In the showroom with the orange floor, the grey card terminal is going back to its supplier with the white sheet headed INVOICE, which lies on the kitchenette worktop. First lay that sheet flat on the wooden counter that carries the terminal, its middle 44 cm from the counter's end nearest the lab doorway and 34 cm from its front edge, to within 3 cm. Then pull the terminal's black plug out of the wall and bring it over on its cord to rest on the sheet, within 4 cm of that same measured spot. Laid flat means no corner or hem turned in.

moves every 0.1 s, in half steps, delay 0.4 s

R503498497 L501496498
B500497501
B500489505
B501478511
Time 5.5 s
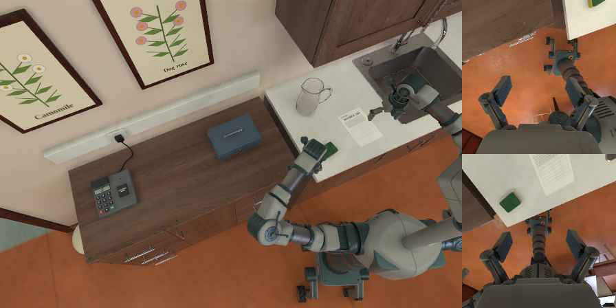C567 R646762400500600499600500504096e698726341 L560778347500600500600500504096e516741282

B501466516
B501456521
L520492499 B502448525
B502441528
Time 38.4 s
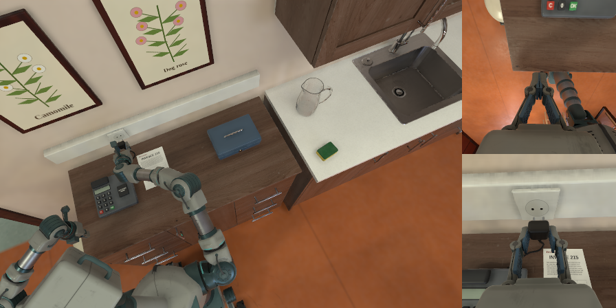C567 R352801390465550579592500540035e445753323 L329799285500600500592500539000e288769222

R503496497
hold
hold
R513502493492508510500
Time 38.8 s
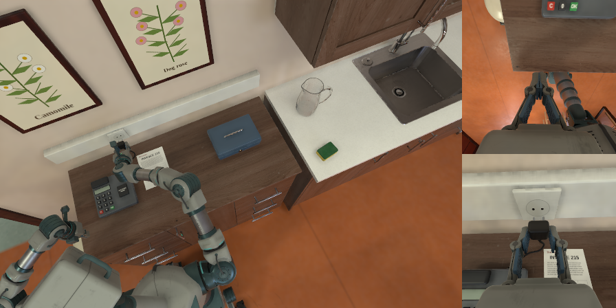C567 R351801390465550579592500540035e444753323 L328799285500600500592500539000e288769221

R520510487485516522500
R523512486482520527500
R524512488482522527500
R522514489481522525500
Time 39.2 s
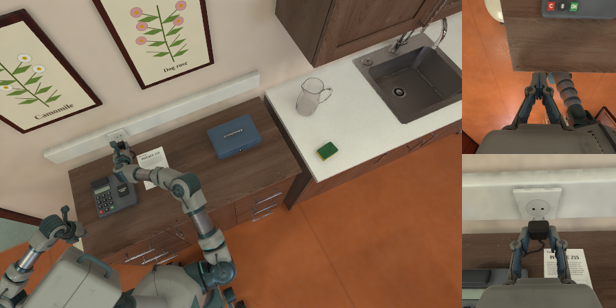C567 R351801390465550579592501540035e444753323 L328799285500600500592500539000e288769221

R522516489481520525500
R520514487482520527500e513510509
R522512489482520527500e510506508
R522514489481520525500
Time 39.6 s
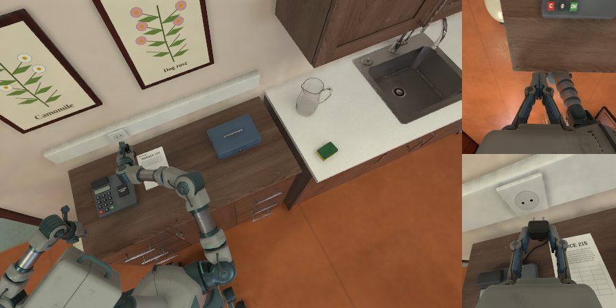C567 R355804387467553578594524524035e448753325 L328799285500600500592500539000e288769222

R522514489481520525500
R522514489481520525500
R522514489482520527500
R520514489482520527500
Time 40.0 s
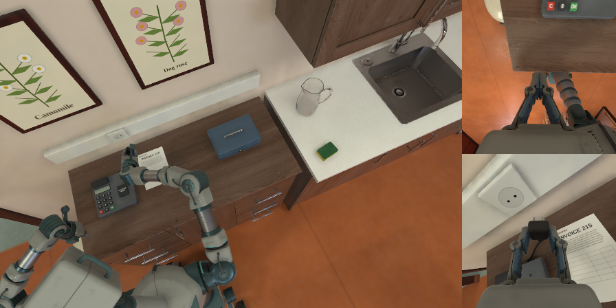C567 R359807384467557575590544505035e452754327 L328799285500600500592500539000e288769222

R520512489481520525500
R520512487483520525500
R522514489484520527500
R520514487482520527500
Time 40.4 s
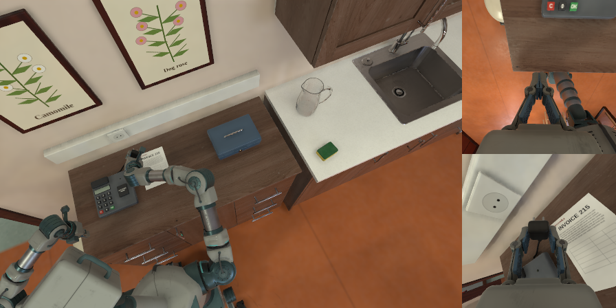C567 R364811382467561572579560485035e457756329 L328799285500600500592500539000e288769222

R520512489481520525500
R516508490481520525500
R513506493482520527500
R511506493482520527500
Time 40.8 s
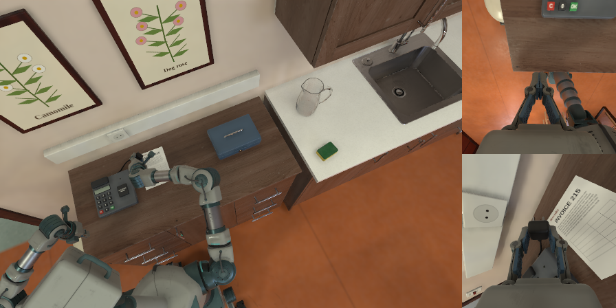C567 R368814380466563570562571466035e463759332 L328799285500600500592500539000e288769221

R511508493481520525500e512514505
R511506493483520525500
R512508491484520527500
R518518489485518522500
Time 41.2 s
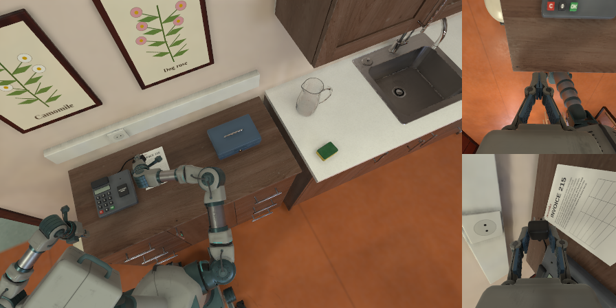C567 R370817378463565566541575448035e468763334 L328799285500600500592500539000e288769221

R524528488488514517500
R524538488488512517500
R522544491488514519500
R519548493486514520500
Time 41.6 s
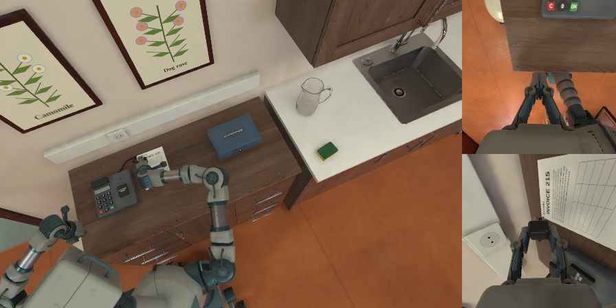C567 R372819376461566564518573434035e472766335 L328799285500600500592500539000e288769221

R516544496486514520500
R510526498491510513500
hold
hold
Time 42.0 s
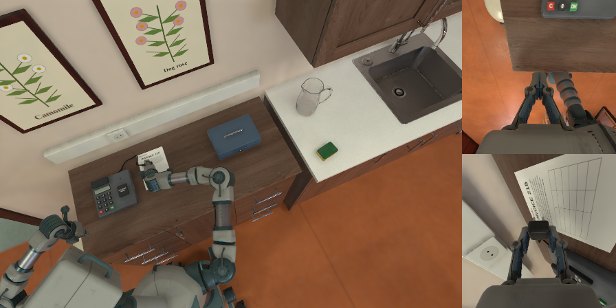C567 R377828375458566562501568427035e477773337 L328799285500600500592500539000e288769221

hold
hold
hold
R502498501
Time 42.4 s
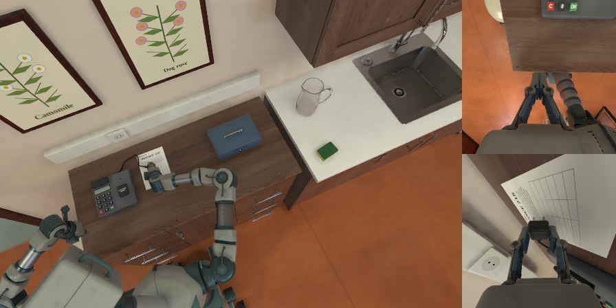C567 R378833374457566561491564424035e480779338 L328799285500600500592500539000e288769221

R500498502
hold
R502498500
hold
R504496499500500500511
R502494501
